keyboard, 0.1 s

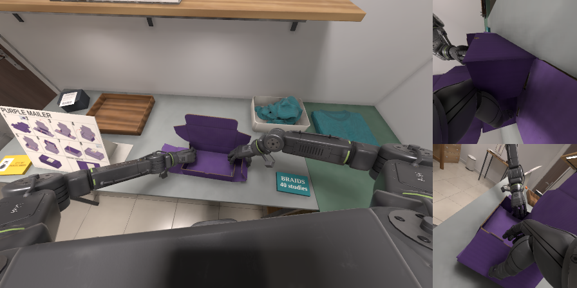R 102 589 272, -4 99 -13, -98 -1 22, 62, tips 13 4 105, 18 75 107, 4 81 105, -10 78 102, -23 79 90. L -123 642 350, 12 67 73, -99 5 12, 0, tips 11 -26 103, 18 -37 104, 5 -36 105, -10 -40 101, -22 -40 91. Base. Head -6 57. Camera 663, 0 84 54, 100 0 0

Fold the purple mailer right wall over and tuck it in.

R> a9 r4 w2 j1 x16 middle 0 -1 0 ring 0 -2 0 little 0 -1 0
